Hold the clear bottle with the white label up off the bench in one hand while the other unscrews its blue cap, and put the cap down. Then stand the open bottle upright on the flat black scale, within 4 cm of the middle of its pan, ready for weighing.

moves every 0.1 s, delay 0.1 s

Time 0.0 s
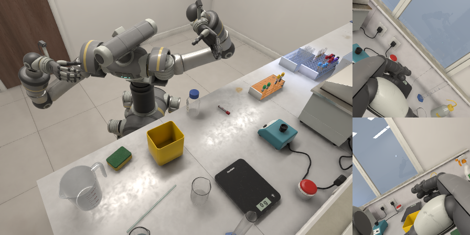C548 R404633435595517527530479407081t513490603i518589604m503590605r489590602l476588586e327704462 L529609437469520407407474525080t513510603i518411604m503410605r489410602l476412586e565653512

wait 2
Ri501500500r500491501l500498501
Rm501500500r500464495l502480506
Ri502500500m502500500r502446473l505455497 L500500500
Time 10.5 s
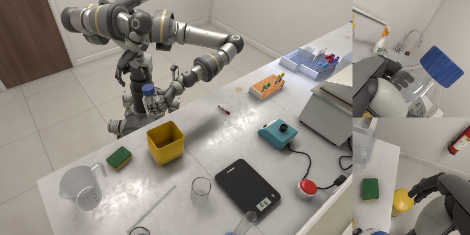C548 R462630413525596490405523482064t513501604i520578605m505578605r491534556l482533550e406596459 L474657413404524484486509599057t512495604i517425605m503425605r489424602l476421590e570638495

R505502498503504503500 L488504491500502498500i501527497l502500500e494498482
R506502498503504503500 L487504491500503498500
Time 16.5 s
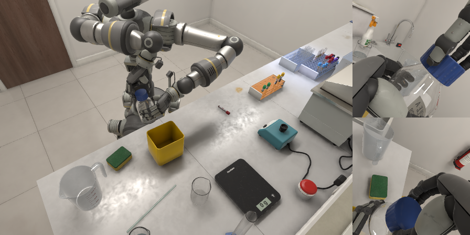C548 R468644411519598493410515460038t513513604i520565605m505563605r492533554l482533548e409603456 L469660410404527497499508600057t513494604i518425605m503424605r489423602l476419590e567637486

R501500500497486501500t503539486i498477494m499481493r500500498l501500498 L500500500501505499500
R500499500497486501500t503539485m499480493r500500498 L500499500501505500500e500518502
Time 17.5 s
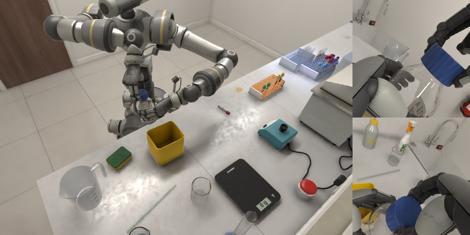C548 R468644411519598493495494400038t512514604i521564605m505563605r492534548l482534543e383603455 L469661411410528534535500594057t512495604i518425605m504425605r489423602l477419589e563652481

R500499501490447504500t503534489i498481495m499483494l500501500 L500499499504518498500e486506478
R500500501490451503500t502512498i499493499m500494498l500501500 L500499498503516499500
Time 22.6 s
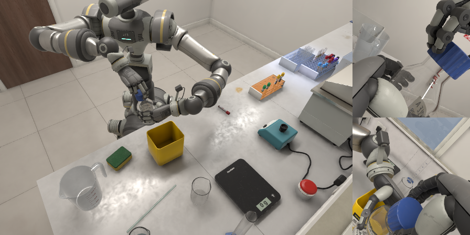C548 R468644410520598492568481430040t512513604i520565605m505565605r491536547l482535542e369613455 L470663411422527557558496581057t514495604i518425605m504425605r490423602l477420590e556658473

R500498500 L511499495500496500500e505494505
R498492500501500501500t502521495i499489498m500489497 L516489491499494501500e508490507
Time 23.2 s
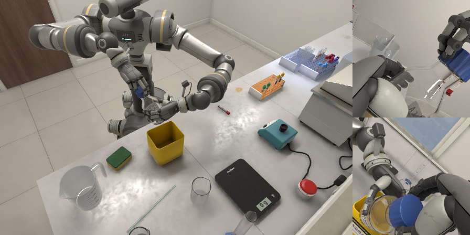C548 R468639411520597491564480426039t513518604i521570605m506570605r491536547l482535542e369610456 L480654406415529544545497589060t510498604i516424605m503425605r490426602l480416588e562651478

R500546513505517504500m499481496e510502496 L541463475500481505500
R504544514504518503500t501523494i499488498m500488497 L540477477500482504500t507467485i499513496m500516498r500506500l499504502
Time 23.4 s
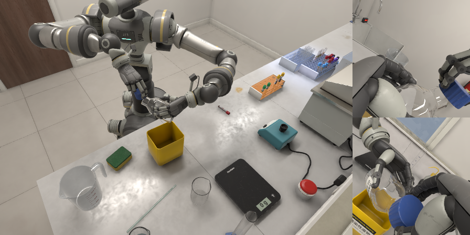C548 R467648413516598492555484418039t513514604i520565605m505566605r491536547l482535542e371611455 L489645400409527531532499595009t513464599i517448603m504435603r490429602l478422590e564647481

R504542516504519503500t501520496i499492499m500492498 L539487478499482503500t498528509i500487503m499500502r499506500l499511502
R504540519503518503500t501522495 L537497479499483503500t498531510i500486502m499496502r499503500l499508501
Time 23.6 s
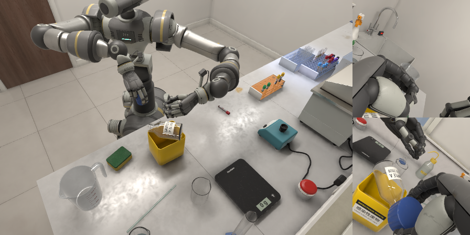C548 R468658416513599493543488411039t513513604i520565605m505566605r491536547l482535542e374613454 L497641395405524519519500598000t515454594i517448603m504442603r490432602l477423591e566645484

R503524513501511502500 L523501487500489502500t498531509r500502500
R501508505t502521495i499491499 L507502496m500496501l500501499
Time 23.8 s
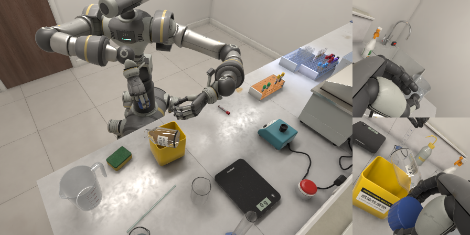C548 R469666420510599493533490406040t512514604i520566605m506566605r491536547l482535542e378614453 L505641390403523507508501600026t513477603i517438605m503437605r489435602l477431592e566644486

Ll500502500
R499500500501500500500
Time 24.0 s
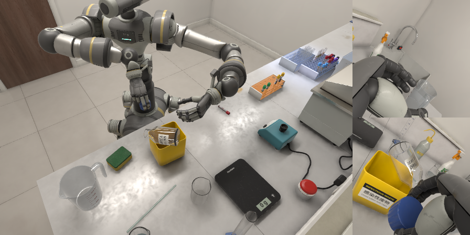C548 R469666421510599493531490406040t512514604i521566605m506567605r491536547l482535542e378614453 L506641390403522506506501600037t513485604i517435605m503435605r490435602l477431592e567644486

hold
hold
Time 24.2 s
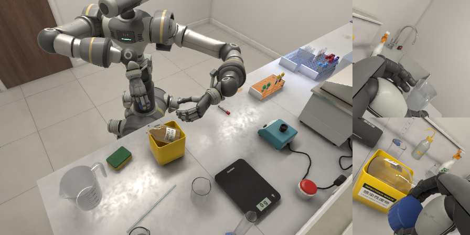C548 R469666421510599493531491405040t512514604i521566606m506567605r491536547l482535542e378614453 L506641390403522506506501600039t512486604i517435605m503435605r490435602l477433592e567644486

hold
hold
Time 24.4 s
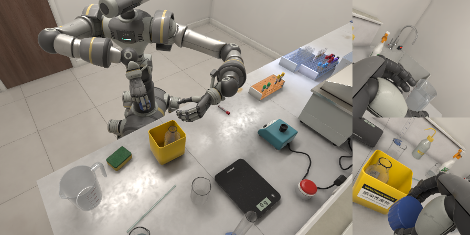C548 R469666421510599493531491405040t512514604i521566606m506567605r491536547l482535542e378614453 L505641390403522506506501600039t512486604i517434605m503435605r490435602l477433592e567644486

R500500500
hold
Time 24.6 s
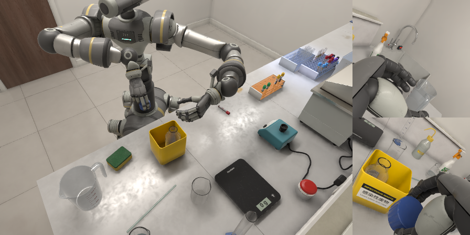C548 R469666421510599493531491405040t512514604i521566606m506567605r491536547l482535542e378614453 L505641390403522506506501600039t512486604i517434605m503435605r490435602l477433592e567644486

hold
hold
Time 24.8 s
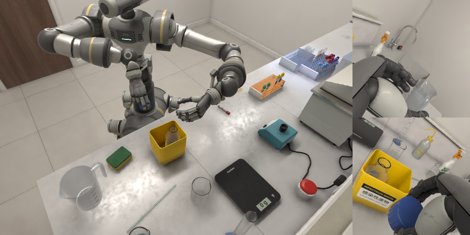C548 R469666421510599493531491405040t512514604i521566606m506567605r491536547l482535542e378614453 L505641390403522506506501600039t512486604i517434605m503435605r490435602l477433592e567644486

Lt500501500i500499501
Lt500506501i501493502m500496501r500505499l500501500
Lt500514501i501488501m501488501r500519490l502514497
Lt500521499i502481499m502480500r501529473l505530485
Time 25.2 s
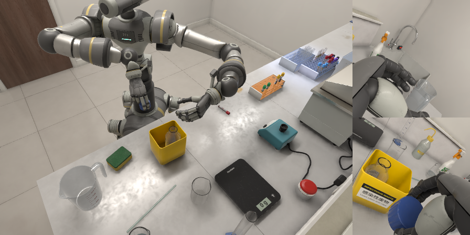C548 R469666421510599493531491405040t512514604i521566606m506567605r491536547l482535542e378614453 L505641390403522506506501600049t512492605i518428607m503431606r490441600l477436592e567644486

Lt500519498i502483498m502480499r502525461l506533467
Lm501486499r502514466l503520462
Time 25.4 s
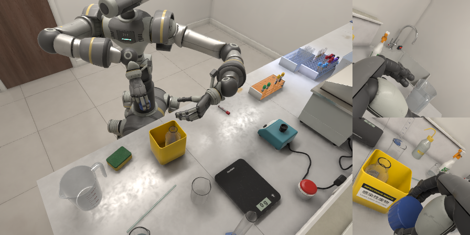C548 R469666421510599493531491405040t512514604i521566606m506567605r491536547l482535542e378614453 L505641390403522506506501600076t512505604i519416606m505417606r491463577l481462578e567644486

Lr501504481l501507475
Lr500501494l500500490
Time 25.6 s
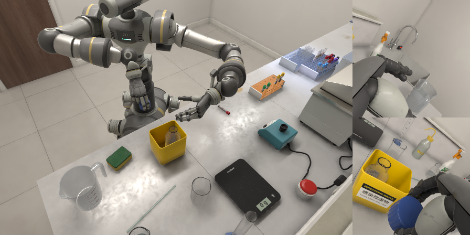C548 R469666421510599493531491405040t512514604i521566606m506567605r491536547l482535542e378614453 L505641390403522506506501600080t512510603i520411604m505411606r492467560l482468554e567644486

Lr500500496l500499496
R500503500500501500500 L500501500500499499500t500492502i500503501m500503500
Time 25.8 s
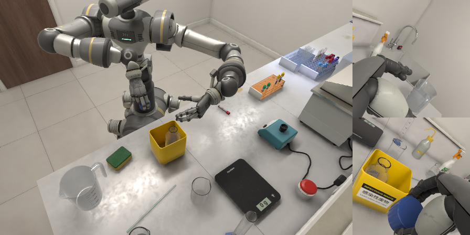C548 R469666421510599493531491405040t512514604i521566606m506567605r491536547l482535542e378614453 L505641390403522506506501600080t512511603i520411604m505411606r492467558l482468552e567644486

R500508499500504500500 L500503501500498497500t500491502i500507501m500507500
R500515499501507501500 L500505503500496494500t500492501i500510501m500510500
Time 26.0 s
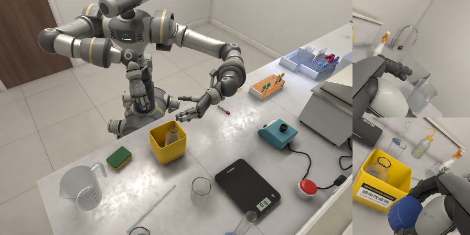C548 R469668420510599493529491405040t512514604i521566606m506567605r491536547l482535542e378615452 L505641390403524505505501600079t512505605i520414605m505413606r492467556l482467550e567644487

R501521498502509502500 L499507505501494491500t500495500i500510500m500511500
R501526497502512502500 L498510505502492489500i500503500m500504500
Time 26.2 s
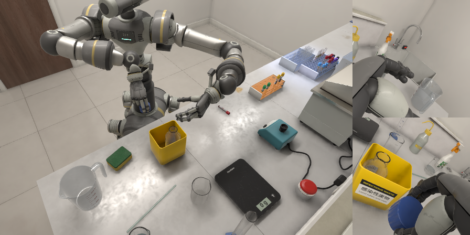C548 R469673420508600494522493403040t512514604i521566606m506567605r491536547l482535542e381617451 L505643391405531501501500600068t512502605i520421606m505420606r492467556l482467550e568642489

R500533496502515502500 L498513506502491487500t500497500i500503500m500504500
R500536495502516502500 L498514507501490485500t500499500i500500499m500501500
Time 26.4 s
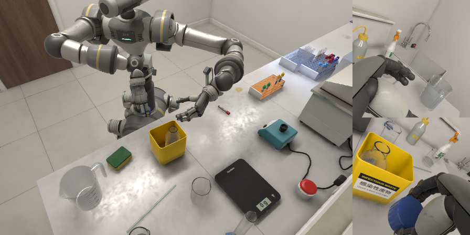C548 R469680419506600495511494401040t512514604i521566606m506567605r491536547l482535542e385621450 L505646392408540495494498600065t512500605i520422606m505422606r492467556l482467550e569639492

R500537495502516502500 L498513507501490485500t501488501i500506500m500506499r500500498l501500499
R500536496502516502500e517535496 L497513506502490485500t500499500i500499500m500501500r500500499l501500500
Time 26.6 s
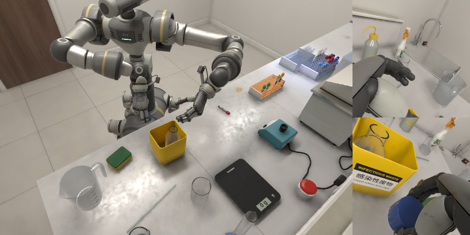C548 R469688418504600496499496400040t512514604i521566606m506567605r491536547l482535542e390625449 L504650394414550488486499599061t513498605i520424605m505424605r492467556l482467550e570637494

R500535496502515502500e514546498 L497514506502489485500t500497500i500503500m500502500
R500533496502514502500e512545500 L497514506501489485500t500503499i500499500m500498500r500500501
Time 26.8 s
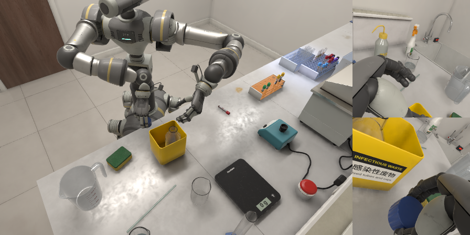C548 R469696417502600498487498401040t512514604i521566606m506567605r491536547l482535542e393636449 L504653395422560483478499597058t513496605i520425606m505425605r492467555l483467550e570636495

R500527497502512501500e511537502 L498513506501490485500
R501523498501508501500e508531504 L498513506502490485500
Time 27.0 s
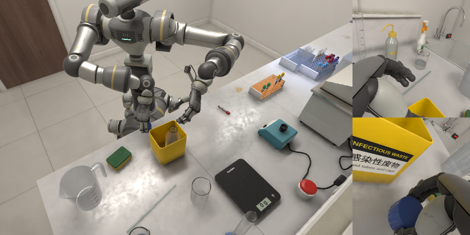C548 R469702417501600499477500403040t512514604i521566606m506567605r491536547l482535542e395644449 L504656396431568477470501595059t513496605i520425605m505425605r492467556l483467550e570636495

R500519498500504501500e504527505 L497514506502490485500
R500516500500502500500t501510498i499495499m500495499e501523505 L497514506501490485500
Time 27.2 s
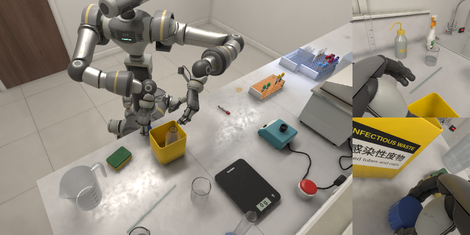C548 R469707416500600500474500403040t512514604i521566606m506567605r491536547l482535542e396650450 L503660397441576474463503593060t513497604i520425605m505424605r492467556l483467550e570637493

R500515500t500499500i500499500m500499500e500518504 L497514505501489485500
R500511500i500501500m500501500e500512503 L497513505501490486500
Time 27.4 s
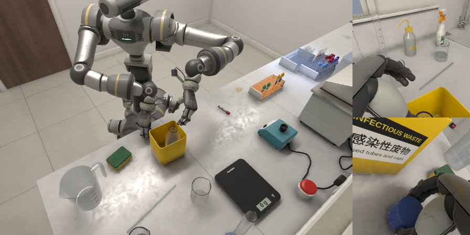C548 R469710416500600500473500404041t512513604i521567605m506567605r491536547l482535542e397654451 L503663398452582470456507590060t513497604i520425605m505424605r492467556l483467550e568639490

R500505500 L497512504501492487500
Rt500501500i500502500m500502500 L498509504501493490500
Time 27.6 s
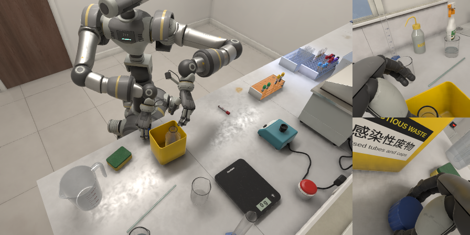C548 R469711416500600499473500404043t512512604i521567606m506568605r491536547l482535542e397656452 L503666399463587468451511587060t513497604i520425605m505424605r492467556l483467550e567641487

Rt500499500 L498507503501495493500
Rt500495500i500505500m500505500 L499504501501497496500
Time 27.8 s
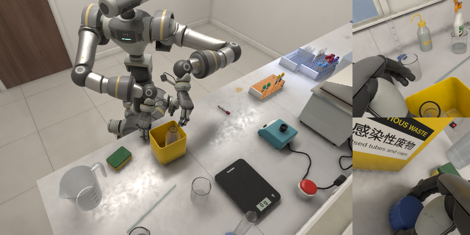C548 R469711416500600500473500404044t512512604i521568605m506569605r491536547l482535542e397656452 L503667400469589467448513585060t513497604i520425605m505424605r492467556l483467550e566643484

Rt500491500i500507500m500508500r500500501l500499501
Rt500490500i499509500m500510500r500498505l500498504
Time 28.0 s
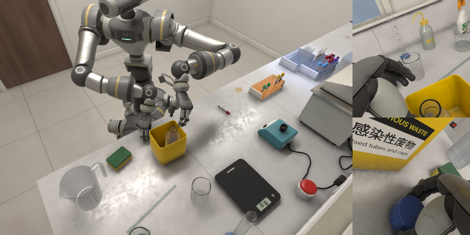C548 R469711416500600500473500404052t512508604i521572606m506572605r491536547l482535543e396656452 L503668400470590467447514584060t513497604i520425605m505424605r492467556l483467550e565644484

Ri499506500m500506500r500499504l500499503
Rm500502500r500499506l501499505
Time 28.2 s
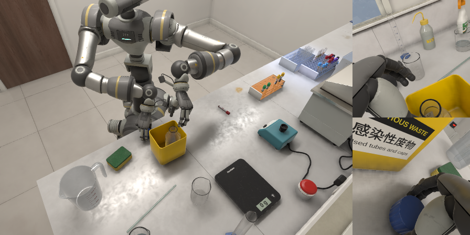C548 R469711416500600500473500404063t512502604i520577606m506578605r491534550l481533545e396656452 L503668400470590467448514584060t513497604i520425605m505424605r492467556l483467550e565644484

R500499500 L499501500
R500492500r500499504l501499503e499502500 L498505499
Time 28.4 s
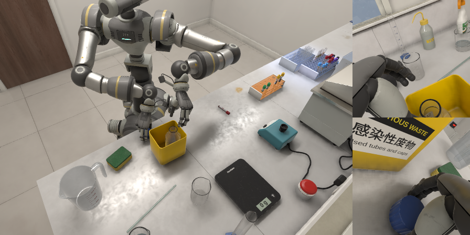C548 R469711416500600500473500404064t512501604i520578606m506578605r491534553l482533548e396656451 L502668400470590467448514584060t513497604i520425605m505424605r492467556l483467550e565644483

R500484500r500500502e498500500 L497510497500500499500
R497477503498500499500l500500502 L495515495
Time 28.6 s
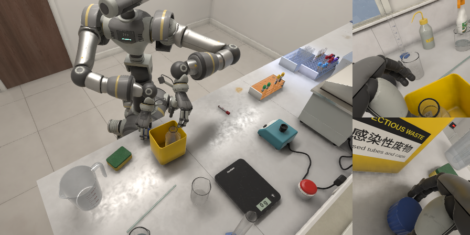C548 R469708416500600500473500404065t512501604i520578606m506578605r491534555l482533549e396656452 L502670399471590467448514584060t513497604i520425605m505424605r492467556l483467550e565645483

R493471507496500496500r500500501 L494519494
R487470514492500492500 L495521495
